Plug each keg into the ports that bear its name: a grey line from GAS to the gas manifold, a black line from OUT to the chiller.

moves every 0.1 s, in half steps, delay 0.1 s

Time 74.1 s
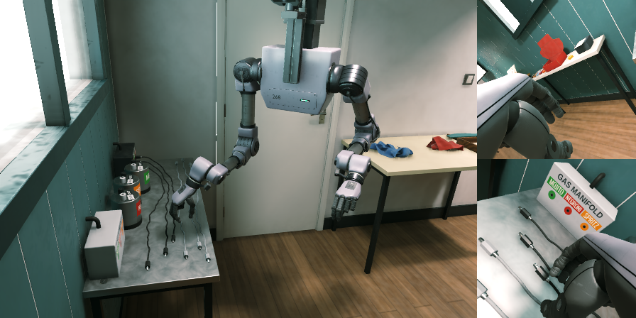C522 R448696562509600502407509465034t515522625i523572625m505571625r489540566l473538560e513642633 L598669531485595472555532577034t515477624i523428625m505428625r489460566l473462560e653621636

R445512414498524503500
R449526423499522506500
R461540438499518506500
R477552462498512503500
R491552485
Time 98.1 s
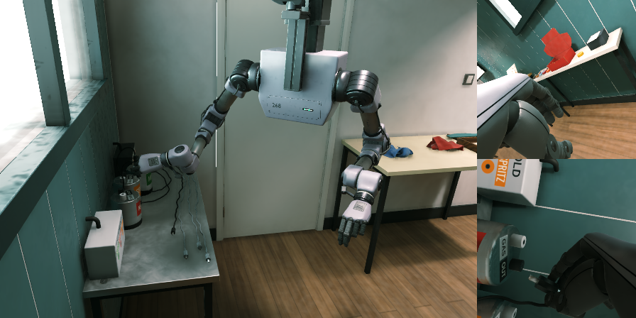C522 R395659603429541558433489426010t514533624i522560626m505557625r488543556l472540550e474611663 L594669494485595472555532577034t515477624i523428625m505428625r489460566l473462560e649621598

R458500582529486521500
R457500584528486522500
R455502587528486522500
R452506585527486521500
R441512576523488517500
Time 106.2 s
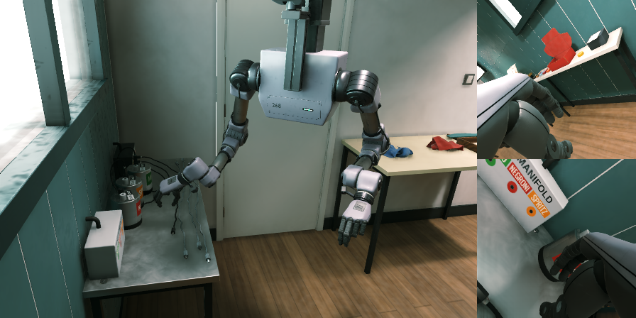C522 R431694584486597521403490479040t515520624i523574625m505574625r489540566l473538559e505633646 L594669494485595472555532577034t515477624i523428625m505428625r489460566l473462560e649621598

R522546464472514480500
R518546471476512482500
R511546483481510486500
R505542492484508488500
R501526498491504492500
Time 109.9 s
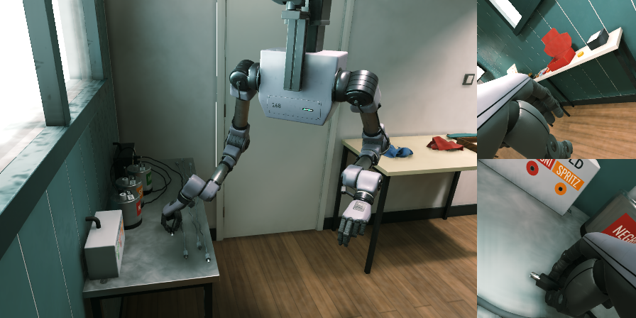C522 R437716575504600498400504493010t514535624i522562625m505559624r489540559l473538554e506637639 L594669494485595472555532577034t515477624i523428625m505428625r489460566l473462560e649621598

hold
hold
R503480502504498500500r500501499l500501499
R503454502507494504500
R496426502513490510500
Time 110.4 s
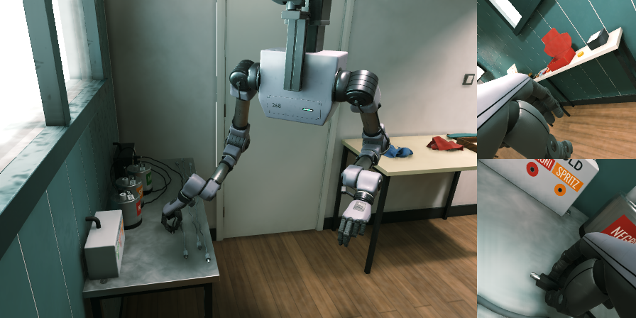C522 R437711576503600500400503491010t514535624i522562625m505559624r488542556l472539552e506636641 L594669494485595472555532577034t515477624i523428625m505428625r489460566l473462560e649621598

R489414503519486514500
R485416505523484519500
R483428508525482520500
R481436512527482521500
R479436511527480521500t504528488r500501500l500501499
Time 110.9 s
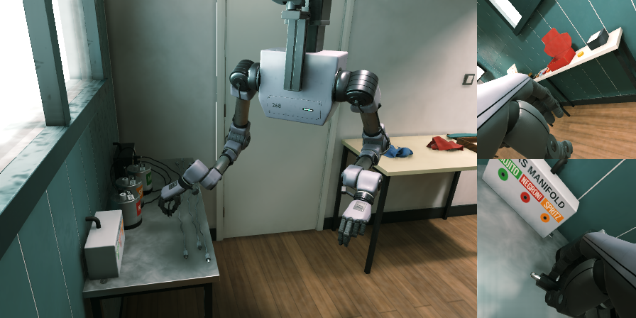C522 R433691578486597519403490476010t514535624i522562625m505559625r488542556l472539552e506635644 L594669494485595472555532577034t515477624i523428625m505428625r489460566l473462560e649621598

R479436511527480521500
R481436512527480521500
R481442512525482520500
R479446511525482520500
R475448510527482521500
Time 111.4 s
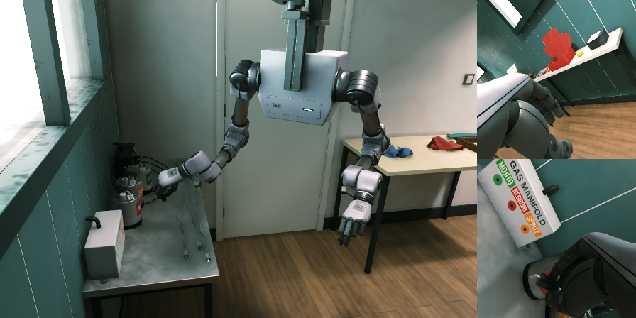C522 R427675582464586536412481457010t514535624i522562625m505559625r488543556l472540551e504633647 L594669494485595472555532577034t515477624i523428625m505428625r489460566l473462560e649621598

R475454510527480521500
R474460512527480521500
R472466511527482521500
R468470510527482521500
R468476510525480520500
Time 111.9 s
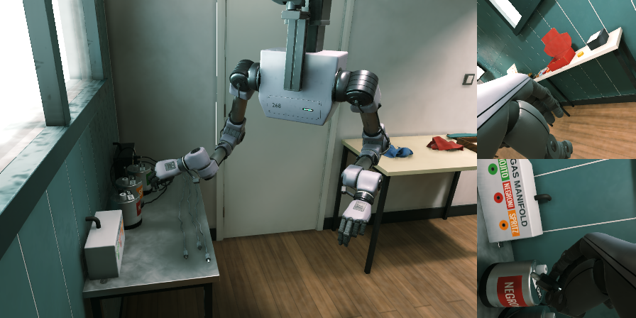C522 R419664585442567546425478438010t514535624i522562625m505559625r488543556l472540551e499630651 L594669494485595472555532577034t515477624i523428625m505428625r489460566l473462560e649621598

R467480512525480520500
R467486512525482520500
R463490510527482521500
R460494511527480521500
R460498511525480520500
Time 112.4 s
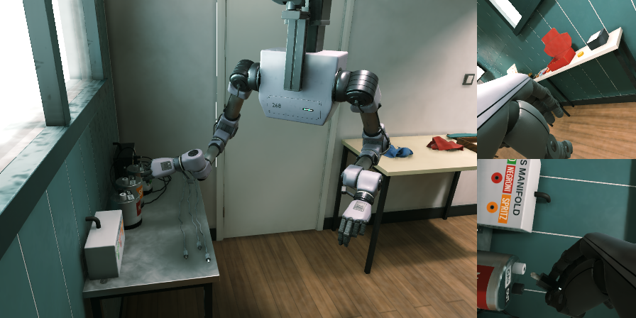C522 R409660588424543548441482421010t514535624i522563625m505559625r488543556l472540551e490624657 L594669494485595472555532577034t515477624i523428625m505428625r489460566l473462560e649621598

R459500510525480520500
R459500510525480520500
R458502511525480520500
R455502515525480520500
R450504516525482520500
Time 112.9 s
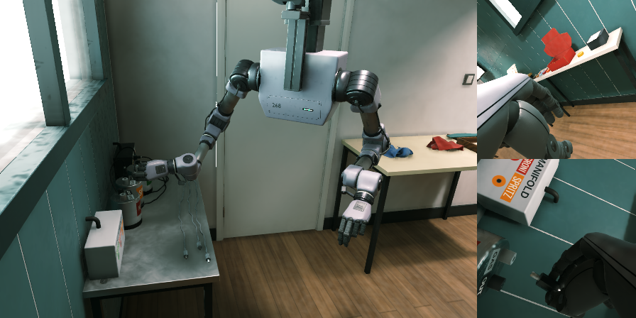C522 R397659591410517540458492409010t514535624i522563625m505559625r488543556l472540551e480617661 L594669494485595472555532577034t515477624i523428625m505428625r489460566l473462560e649621598

R435510521520484517500
R423516525515488514500
R429518524511492509500
R443516519507496504500
R469510511
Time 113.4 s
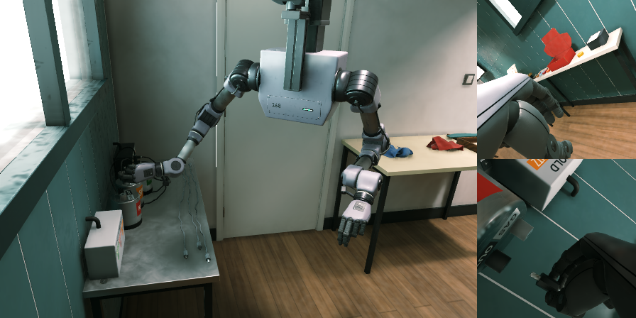C522 R380662596405502532468500405010t514535624i522563625m505559625r488543556l472540551e469613658 L594669494485595472555532577034t515477624i523428625m505428625r489460566l473462560e649621598

hold
hold
R500500500
hold
hold
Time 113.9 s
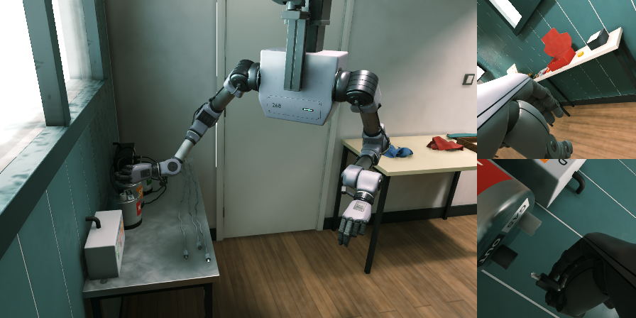C522 R379662596405503532468500405010t514535624i522563625m505559625r488543556l472540551e469613658 L594669494485595472555532577034t515477624i523428625m505428625r489460566l473462560e649621598

hold
R502516501497500501500
R503532502493500503500
R503536502
R502530501497500501500
R500520500
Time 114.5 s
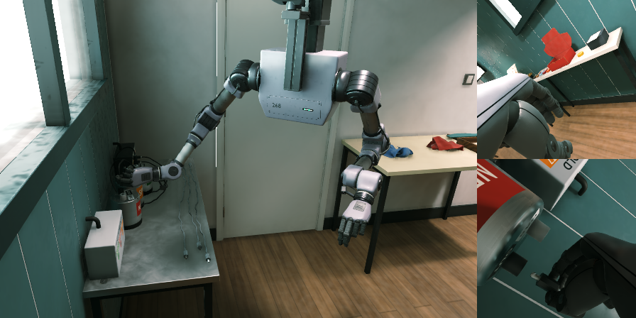C522 R379668597405502532468497405010t514535624i522563625m505559625r488543556l472540551e471617655 L594669494485595472555532577034t515477624i523428625m505428625r489460566l473462560e649621598

R502516501
R502514501
R502514504
R505510503499500497500
R505508503
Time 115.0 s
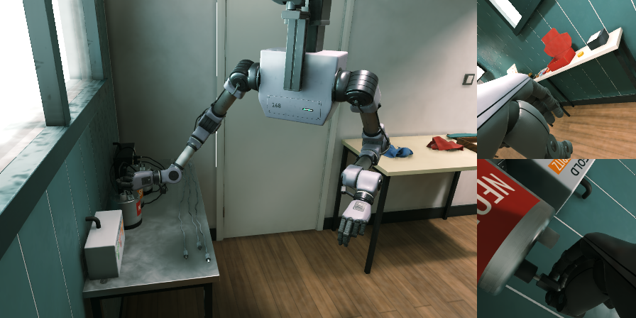C522 R379671597405502532468496405010t514535624i522563625m505559625r488543556l472540551e472619653 L594669494485595472555532577034t515477624i523428625m505428625r489460566l473462560e649621598

hold
hold
hold
R507512504t505533484i498481493m500485492
R508518505502500497500t507539479i498478491m500481490
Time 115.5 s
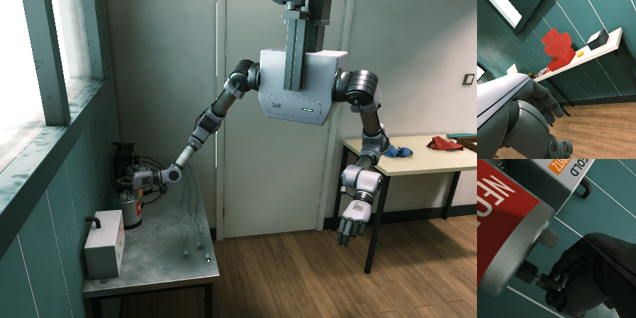C522 R379672597405503532468496405010t514536624i522563625m505559625r488543556l472540551e472619653 L594669494485595472555532577034t515477624i523428625m505428625r489460566l473462560e649621598

R509522508t507540478i498477491
R509524508t507540477i498476490m500480489
R513528510501502494500
R514532511
R516534512503502492500
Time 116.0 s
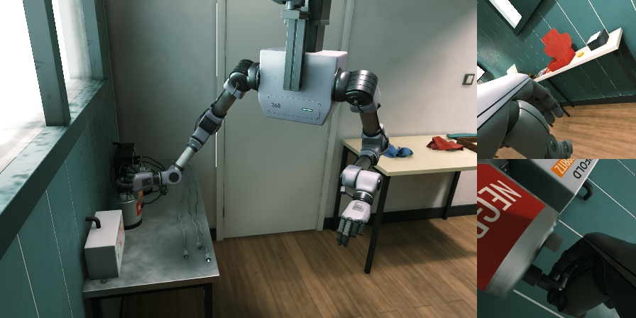C522 R379674597405503532468496405010t513537623i522564626m505560625r488543556l472540551e473620652 L593669494484595472555532577034t515477624i523428625m505428625r489460566l473462560e649621598

R519534512
hold
R514530516
R506522513504500493500
R499512509505500496500
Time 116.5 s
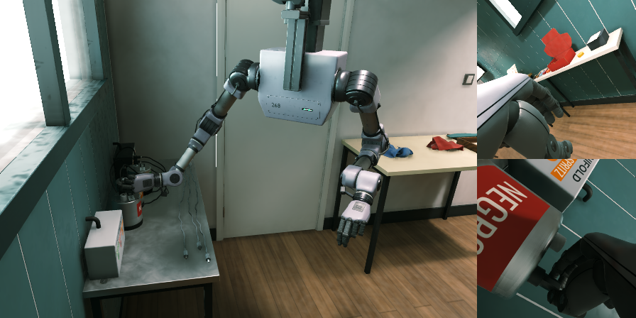C522 R380674596405503532468495405009t512538623i522564626m505560625r488543556l472540551e473621652 L593669493485595472555532577034t515477624i523428625m505428625r489460566l473462560e649621598

R498510511
R495510511504502498500
hold
hold
hold
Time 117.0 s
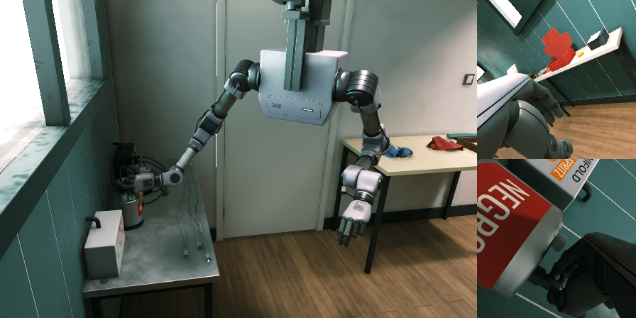C522 R380674596405503532468495405009t513537623i522564626m505560625r488543556l472540551e473620652 L594669494485595472555532577034t515477624i523428625m505428625r489460566l473462560e649621598

hold
hold
R499508506501500498500t507535481i498477491m500480490l500500501
R500502500500500500500t505518492i499488495m500491495r500498504l500498504
Rt503495500i500501499m500504499r500497507l500499505
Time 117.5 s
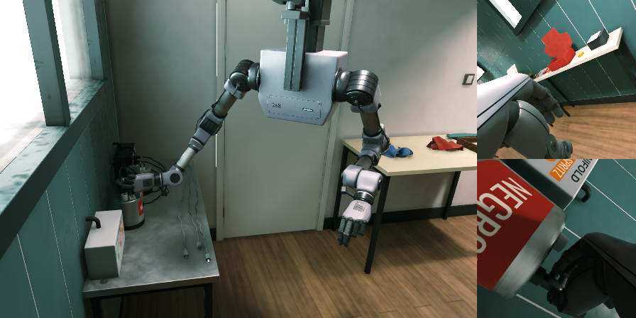C522 R381673596405503531469494405010t513537623i522564626m505560625r488542557l472540552e473621652 L594669494485595472555532577034t515477624i523428625m505428625r489460566l473462560e649621598

Rt502487501i501506500m500509500r500499505l501498507
Rt502486502i501506500m500510501r500499506
Rt500490501m500506501
Rt500497500i500501500
Rr500500501
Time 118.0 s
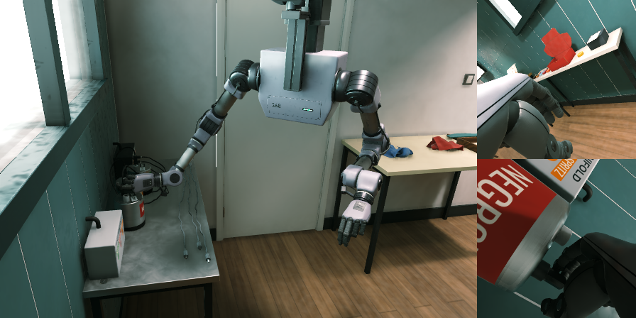C522 R380674596405503532468495405031t515524624i523570625m505570625r489540566l473538559e473621652 L594669494485595472555532577034t515477624i523428625m505428625r489460566l473462560e649621598

R503500499t500499500i500501500m500501500
R518498494t500496500i500504500m500504500
R533496488498502499500
R551492482498502496500i500503500
R562490480496504495500
R559490480494504494500
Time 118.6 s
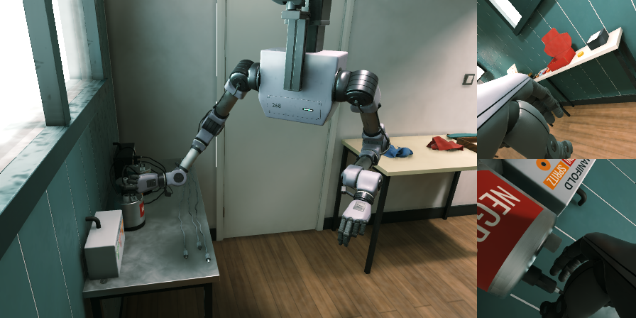C522 R388672593406505533467495406039t515520624i523574625m505574625r489540566l473538559e479622654 L594669494485595472555532577034t515477624i523428625m505428625r489460566l473462560e649621598

R551490482493506493500
R531492489
hold
hold
hold
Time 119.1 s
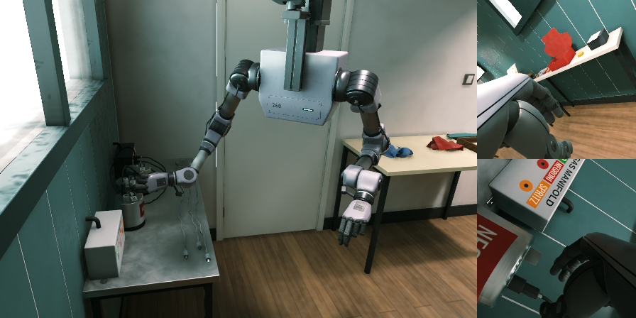C522 R397671590407509535464492407039t515520624i523574625m505574625r489540566l473538559e483623655 L594669494485595472555532577034t515477624i523428625m505428625r489460566l473462560e649621598

R500500500498500499500
B505504500
B515512500
R500502496 B527522500
R501502491 B537530501
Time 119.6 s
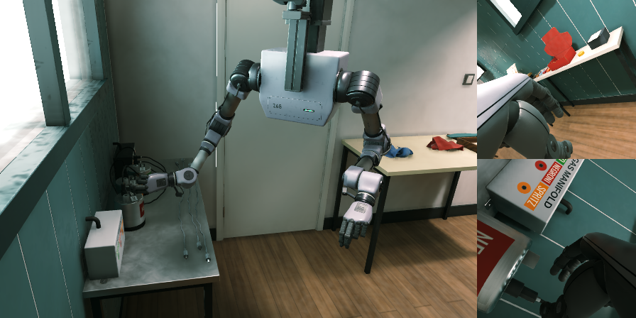C522 R398671584407510535464492407039t515520624i523574625m505574625r489540566l473538559e485623649 L595669488485595472555532577034t515477624i523428625m505428625r489460566l473462560e650621592

B545536501
B549539501
B550540500
B550540500
B547537500
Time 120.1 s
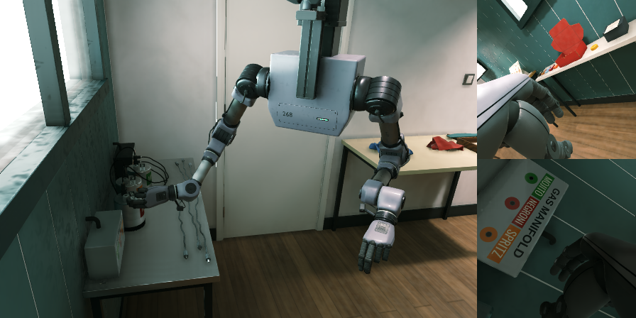C522 R405671553407510535464492407039t515520624i523574625m505574625r489540566l473538559e491623618 L602669456485595472555532577034t515477624i523428625m505428625r489460566l473462560e657621561

B540532501
B531525501
B520516500
B509507500
hold
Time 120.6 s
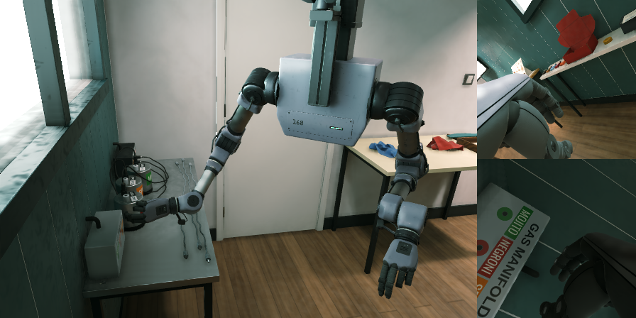C522 R408671534407510535464492407039t515520624i523574625m505574625r489540566l473538559e494623599 L605669438485595472555532577034t515477624i523428625m505428625r489460566l473462560e660621543

hold
hold
hold
hold
hold
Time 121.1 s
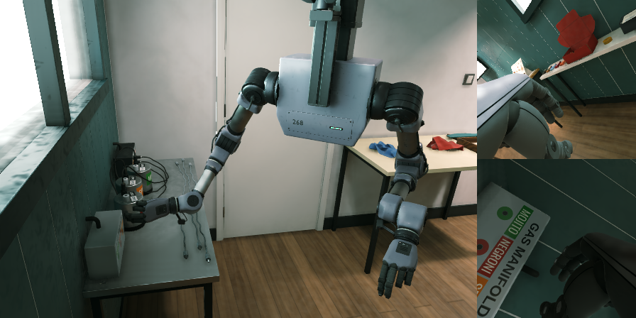C522 R408671535407510535464492407039t515520624i523574625m505574625r489540566l473538559e494623600 L605669439485595472555532577034t515477624i523428625m505428625r489460566l473462560e660621543

R512500500491506492500t500501500i500499500m500498500
R524500499483512482500t500504500
R534500498477516476500t501517497i499492499m500492498r500500498l500500499
R536502499477518476500t500501500i500498500m500499500r500500501l500500501
R535502501474518477500t501510498i500494499m500494498r500500499l500500499
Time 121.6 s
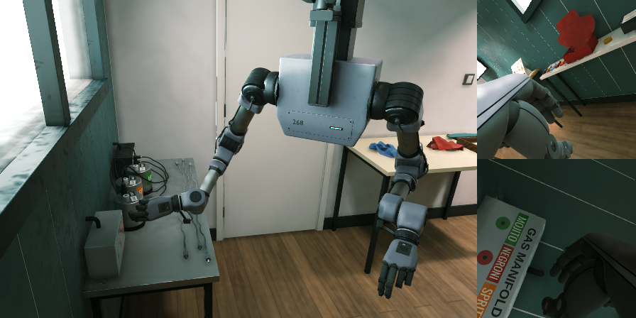C522 R414672535414529541453485413024t516530623i522569625m505569624r489540565l473538559e499624601 L605669439485595472555532577034t515477624i523428625m505428625r489460566l473462560e660621543

R535504501474518477500t499493502i500502501m500503501r500500501l500500501
R534504502475518475500
R535506501475518475500
R535508501475518475500t500497500i500501500
R535510501474518477500
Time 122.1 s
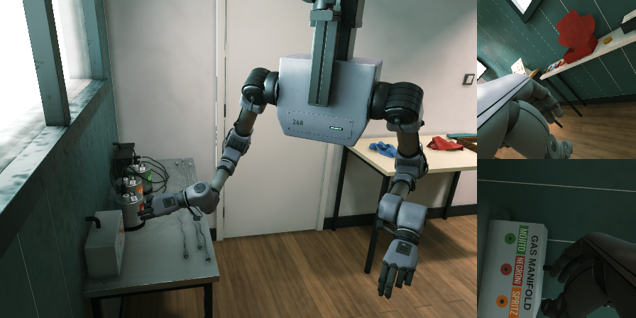C522 R424674535430556544436479426033t515523625i523571626m505571625r489540566l473538560e506626601 L605669439485595472555532577034t515477624i523428625m505428625r489460566l473462560e660621543

R534512502476518478500
R536514503475518475500
R536516503475516475500
R534518502475516475500
R533522504475518475500
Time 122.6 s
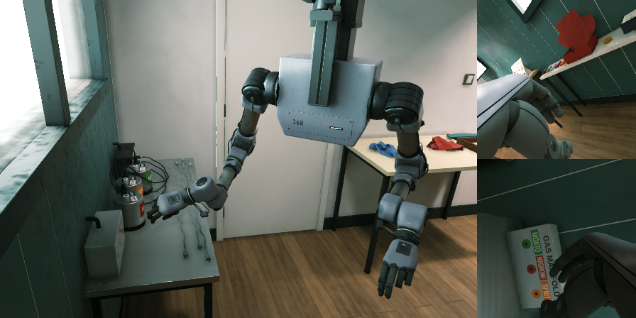C522 R434679536451578538421479442034t515523624i523571626m505571625r489540566l473538560e511626603 L605669439485595472555532577034t515477624i523428625m505428625r489460566l473462560e660621543

R536528503475518475500
R536532503475518475500
R536536503475518475500
R533540504475518475500
R536546506475518475500
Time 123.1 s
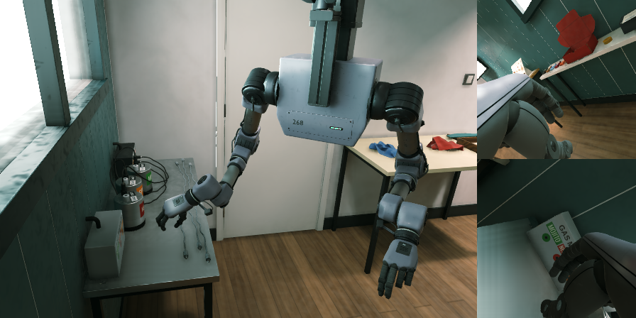C522 R444689536476594525409487460034t515523624i523571626m505571625r489540566l473538560e515625604 L605669439485595472555532577034t515477624i523428625m505428625r489460566l473462560e660621543

R536548506475518475500
R536548506474518477500
R532550506474516477500
R527550505478514479500
R517548503481512481500
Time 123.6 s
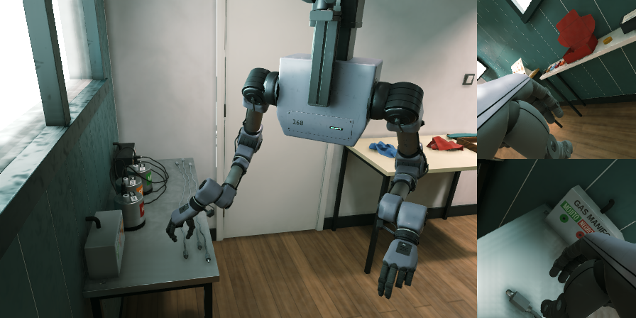C522 R453701537498600506403500475034t515523624i523571626m505571625r489540566l473538560e518624606 L605669439485595472555532577034t515477624i523428625m505428625r489460566l473462560e660621543

R509544501486510484500
R502528501492506490500
hold
hold
hold
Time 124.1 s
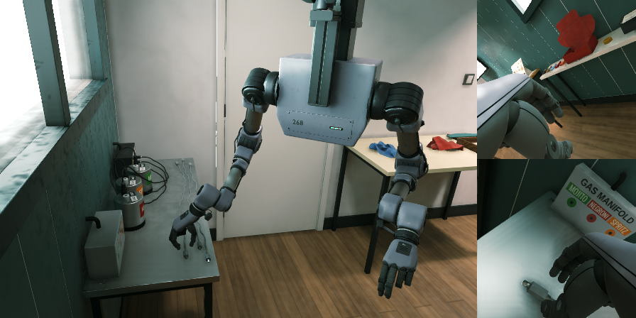C522 R455708537506600499402506480034t515523624i523571626m505571625r489540566l473538560e517624605 L605669439485595472555532577034t515477624i523428625m505428625r489460566l473462560e660621543

R500510500501500503500t500502500i500497500m500498500
R502522501t500501500i500499500m500499500
R503532499t501512498i500494499m500495499r500500499l500500499
R501532498t500501500i500498500m500499500r500500501
R498528499t500504499i500497499m500497499r500501500
R500522500t501516495i499490497m500491497r500500498l500500498
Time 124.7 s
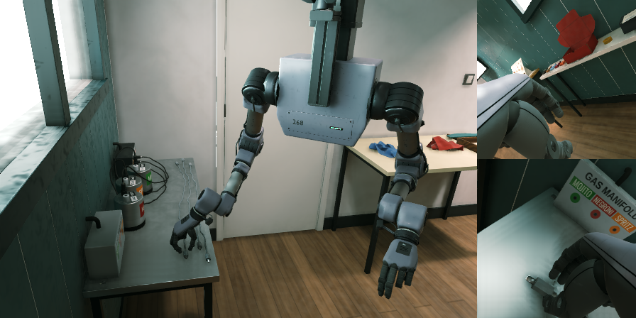C522 R455714537505600499402504480024t515528624i522567625m505568625r489540566l473538559e519627601 L605669439485595472555532577034t515477624i523428625m505428625r489460566l473462560e660621543

Rt500501500i500499500m500499500r500500499l500500501
Rt501508498i500496499m500497499r500500499l500500499
Rt500491502i500504501m500504502r500500501l500500501
Rt500491502i500504501
Rt500490502i500505501r500500501
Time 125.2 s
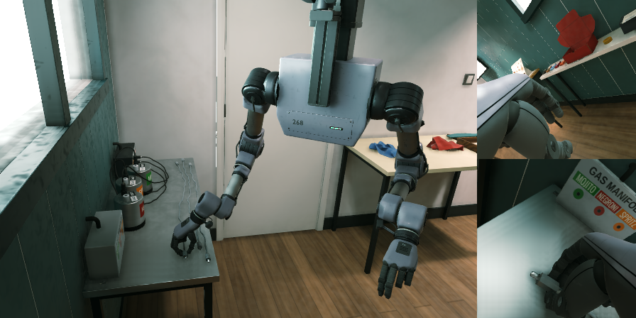C522 R455716537505600499402504480020t515530623i522565625m505565624r489540565l473538559e519628601 L605669439485595472555532577034t515477624i523428625m505428625r489460566l473462560e660621543

Rt500501501i500500501m500499501
R500502500t500506500i500497500m500496500
Rt500508499i500496500
Rt500507500i500495500m500495500
Rt500505500i500495500m500496500
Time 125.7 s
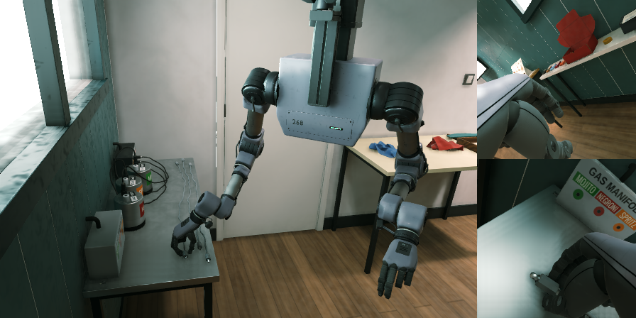C522 R455716537504600499402504480017t515531624i522564625m505562625r489540566l473538559e519628601 L605669439485595472555532577034t515477624i523428625m505428625r489460566l473462560e660621543

Rt500499500i500499500m500496500
Ri500500499m500495500
Rt501511497i500495498m500497498
Rt502523493i499489497m500494497r500500497l500500498
Rt503530488i499486496m500491495
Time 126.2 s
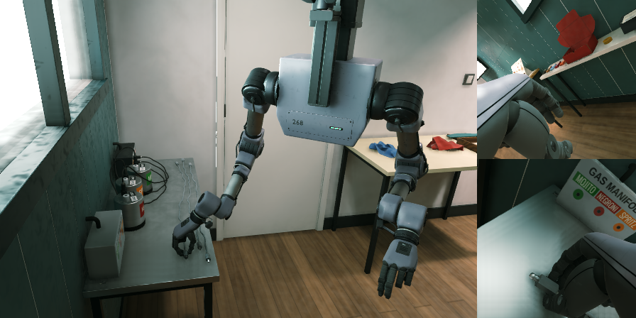C522 R455716537505600499402504480012t515532624i522562625m505558625r489540566l473538559e519628601 L605669439485595472555532577034t515477624i523428625m505428625r489460566l473462560e660621543

Rt503529488i499485495m500489494r500500497l500500497
Rt504530487i499484494m500488493r500500497
Rm500488494l500500498
Rr500500497l500500498
Rr500501497l500500498
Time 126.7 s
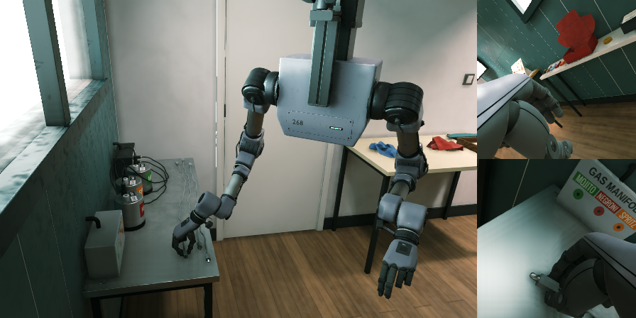C522 R455716537505600499402504480010t514534624i522562625m505558624r489540561l473538555e519628601 L605669439485595472555532577034t515477624i523428625m505428625r489460566l473462560e660621543

hold
Rr500501498l500501498
hold
Rr500501498l500501498
R502496501
R502472501501504498500
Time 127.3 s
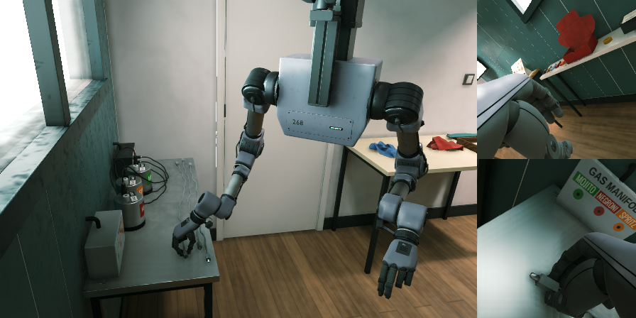C522 R455716537505600499402504480010t514534624i522562625m505558624r488542556l473539552e519628601 L605669439485595472555532577034t515477624i523428625m505428625r489460566l473462560e660621543

R496450502499512497500r500501500l500501499
R487440506496522495500
R478446512494530491500
R472466515493534489500
R468484518493536489500
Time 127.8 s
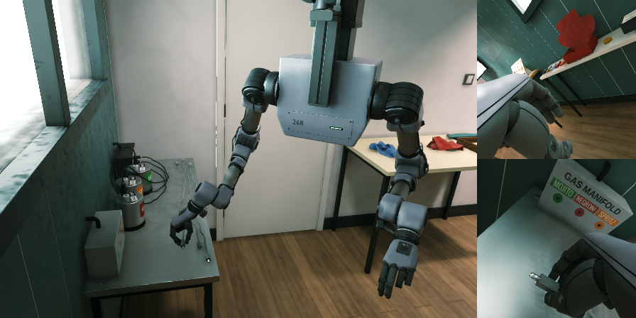C522 R452703539510599493400510500010t514534624i522562625m505558625r488543556l472540551e512622607 L605669439485595472555532577034t515477624i523428625m505428625r489460566l473462560e660621543

R468492520493538489500
R468492520495538490500
R468494520495538490500
R469496519495536490500
R469498519495536490500
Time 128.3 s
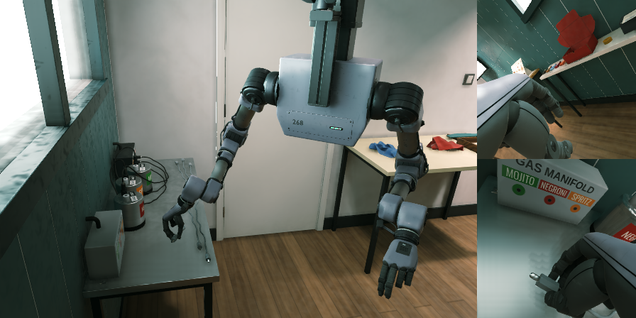C522 R444702543515597483407520532010t514534624i522562625m505558625r488543556l472540551e499618609 L605669439485595472555532577034t515477624i523428625m505428625r489460566l473462560e660621543

R469498519495536490500
R469498519493538489500
R471500520493536489500
R471502520495536490500
R471502520495536490500
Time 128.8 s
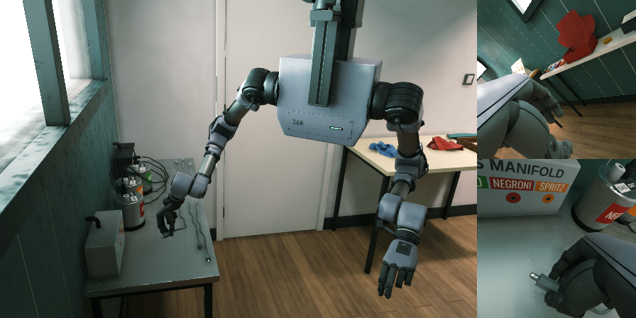C522 R436702548517594472425531558010t514534624i522562625m505558625r488543556l472540551e487611609 L605669439485595472555532577034t515477624i523428625m505428625r489460566l473462560e660621543

R472502518493538489500
R471502520493538489500
R472504518494536491500
R472504518494536491500
R474504519495536490500
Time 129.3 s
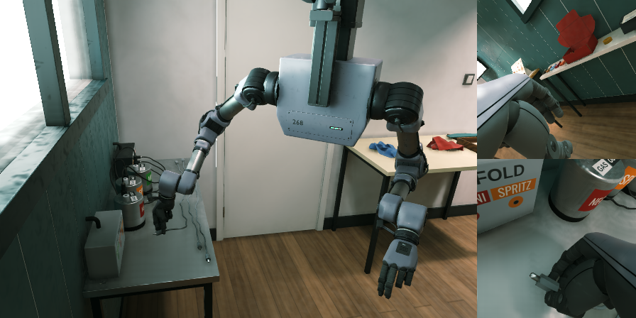C522 R429703552514591460451541577010t514534624i522562625m505558625r488543556l472540551e478605608 L605669439485595472555532577034t515477624i523428625m505428625r489460566l473462560e660621543

R472504518493536489500
R475504517495534490500
R478504517495530490500
R481504512495526492500
R485504509496520495500
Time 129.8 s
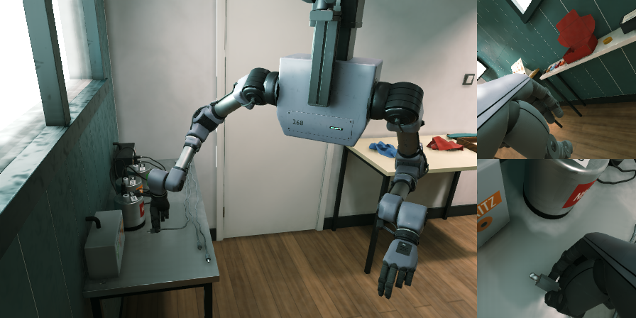C522 R423703556509587452479549585010t514534624i522562625m505558625r488543556l472540551e471601606 L605669439485595472555532577034t515477624i523428625m505428625r489460566l473462560e660621543

hold
hold
hold
R480498497501502498500
R458498492501506498500
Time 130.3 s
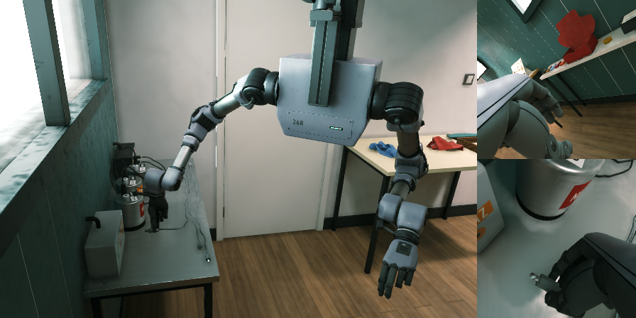C522 R421704557508587451484550585010t514534624i522562625m505558625r488543556l472540551e470601605 L606669439485595472555532577034t515477624i523428625m505428625r489460566l473462560e660621543

R440496486500508500500
R439496485500508500500
R441496489500506500500
R447498491500504500500
R458498492
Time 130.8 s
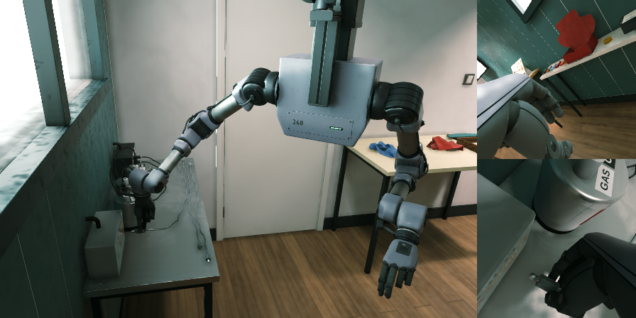C522 R406703554506587450489550586010t514534624i522562625m505558625r488543556l472540551e466607595 L605669439485595472555532577034t515477624i523428625m505428625r489460566l473462560e660621543

R468500492
R477500495
R483500497
R486496496
R484496495501500503500
